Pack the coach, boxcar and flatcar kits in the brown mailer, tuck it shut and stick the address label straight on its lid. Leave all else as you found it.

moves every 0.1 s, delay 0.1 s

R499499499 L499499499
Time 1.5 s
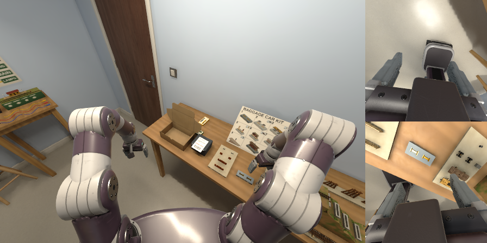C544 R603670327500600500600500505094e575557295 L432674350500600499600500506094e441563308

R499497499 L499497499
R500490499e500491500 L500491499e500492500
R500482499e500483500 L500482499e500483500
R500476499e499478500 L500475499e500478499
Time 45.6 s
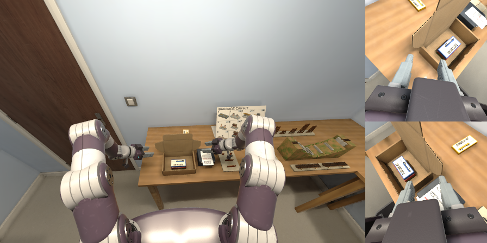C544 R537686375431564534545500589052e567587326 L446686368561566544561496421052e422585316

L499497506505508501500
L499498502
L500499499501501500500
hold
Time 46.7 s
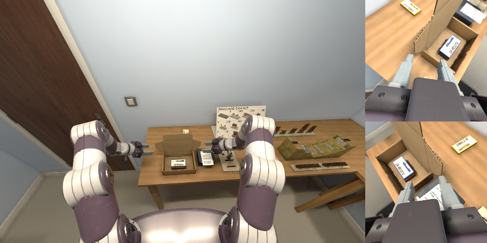C544 R537685375431564534545500589052e567586326 L446686370564564542555500416052e422586317

R503501508500491500500 L499501506500509500500
R505502513500487500500 L499502510500513500500
R506503515500484500500 L499502513500516500500
R505504515500483500500 L500503513500517500500
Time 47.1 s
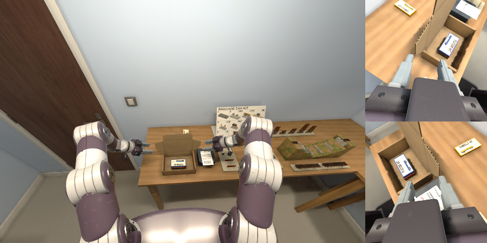C544 R539686379428564526534500594052e568591329 L445686373569564534544500410052e421590320

R502505514500483500500 L502505512500517500500
R495507512501483500500 L506507511500517500500
R488510510501484500500 L511510511501516500500
R482514506500488500500 L517515508501512500500
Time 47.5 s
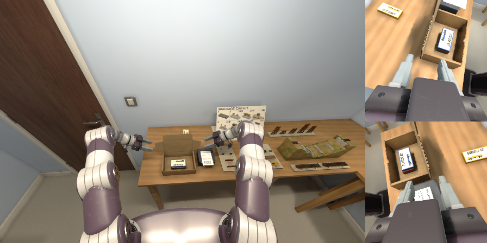C544 R539689385424564505507500600052e568605333 L446689378575565514519499402052e421603325

R479517503500493500474 L521517505500508500474
R481515500501497500500 L519515502
R486511498 L514510500
R492505497 L508505499
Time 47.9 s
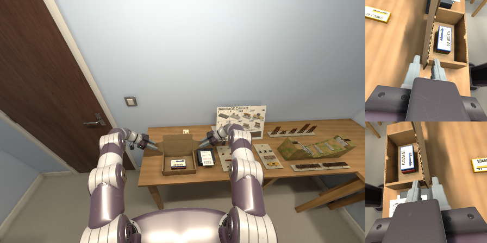C544 R531696387424565495494500600026e562617335 L454696381576565503505499400026e426615328

hold
hold
R500499499500500500474 L499499499501500500474
hold
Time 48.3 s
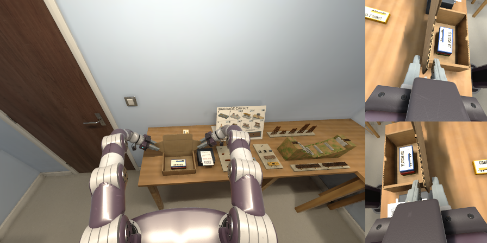C544 R529697387424565496494500600026e561618336 L456698382576565504506499400026e427616329

R500499499
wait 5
R500499498
hold
hold
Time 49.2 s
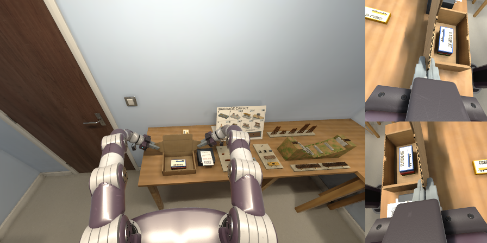C544 R529697387424565496494500600006e561618336 L456698382576564505506500400006e427615328

R500499496500505501500 L501498497500495499500
R500499495500510501500 L501498495500490499500
R500499493500514500500 L501498493500486499500
R500499493500517500500 L502498492500483500500
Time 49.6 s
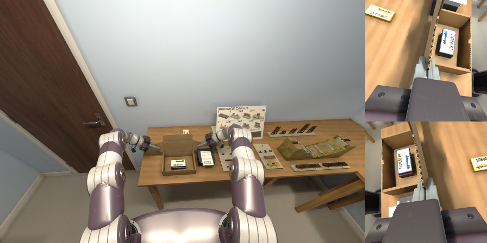C544 R529697386423564504505500600006e562614335 L456698381576564512516500401006e427612328

R499499492500518500500 L502499493500481500500
R498499492500518500500 L503499493499481500500
R497499493499519500500 L503499493499482500500
R496499493499519500500 L504499493500482500500
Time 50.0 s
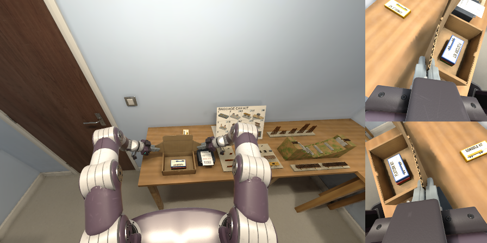C544 R529697384427564525532500595006e563603333 L457697378570564533543499410006e427602325

R496499493500518499500 L505500494500481500500
R495499494500518500500 L506500494500482500500
R495499495500518500500 L506499494500482500500
R494499494500518500500 L507499495500482500500
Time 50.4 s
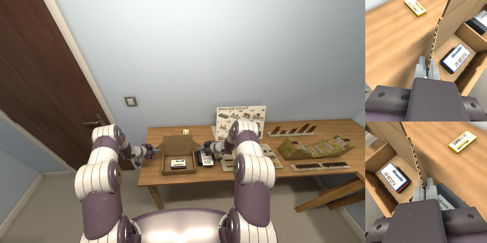C544 R528697381437564544558501581006e560597330 L458697376557564552567500426006e431596323

R494499495500519500500 L507499495500481500500
R493498496501519500500 L507499496500482500500
R493498496501519500500 L508499497500482500500
R493498496501519500500 L508499497501482499500
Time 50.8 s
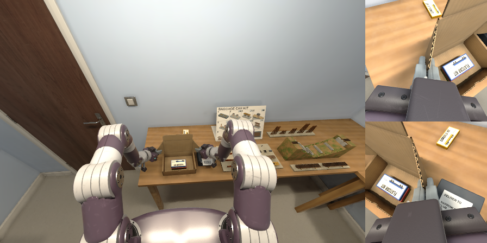C544 R526697379453564560579501561006e552593328 L460698374540565565586500448006e438593321

R493499497501518500500 L508499497501482499500
R493499498501518500500 L508499498501481500500
R493498498501519500500 L508498498500481500500
R492498499501519500500 L509498498500482500500
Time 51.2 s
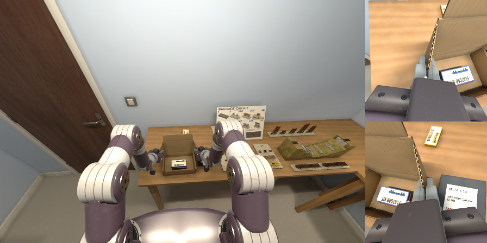C544 R524697378472564571593500537006e542592326 L462698373519565574597500475006e450592320

R492498499501518500500 L509498499501483500500
R492498500501517500500 L508498500502483499500
R493499499503513500500 L507499499504487499500
R495500497507509501500 L506500498508491500500
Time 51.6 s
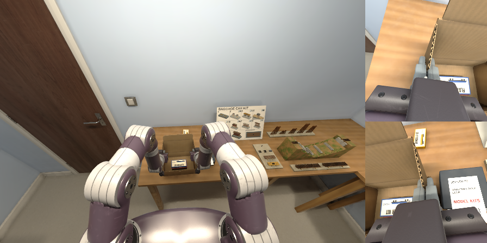C544 R521698377491564576599500511006e529592323 L465698372500564577600499501006e463592319

R497503494513505501500 L504503494513495500500
R498505492517501501500 L503505491517499501500
R499506491519499502500 L503507491519501501500
R499508490520499502500 L502508490519502501500
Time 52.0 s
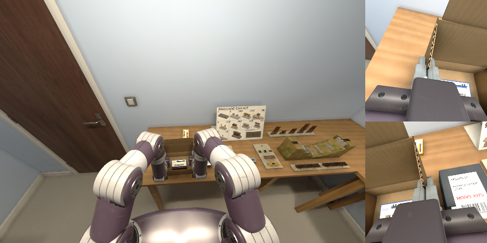C544 R521700374496549587600500505006e523601322 L466700370494548588600500507006e469601318

R499508491520498501500 L501509490519503502500
R500509492520496500500 L500510491519503502500
R500509492520496500500 L500511491519504502500
R500508493518496500500 L501511493517504503500
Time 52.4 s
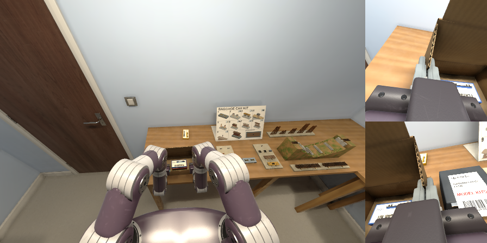C544 R522704371492522597600498508006e522621322 L466704366496521598600501503006e471621317

R500505495512497500500 L500507494510502502500
L500503497503501500500
hold
hold
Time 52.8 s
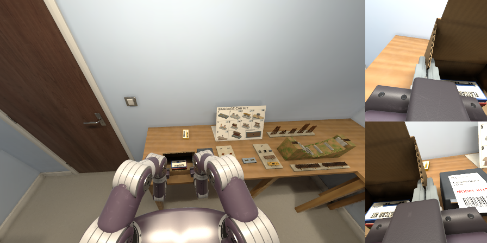C544 R522706369489509599599496511006e524633320 L466706365499509600600504501006e470633315

L499503498500501500516
L499504496
L500500492
R499499499 L501498487
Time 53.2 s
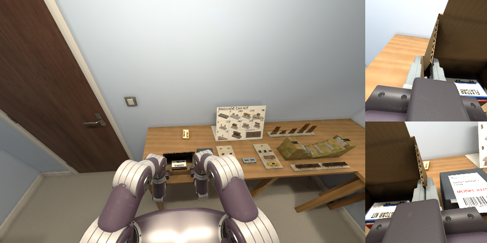C544 R522706369489509599599497511006e524633320 L465707364499509600600504500022e469634315

L501496484497501502500
L501494483493503504500
L501489485490505507500
L501483488488507509500
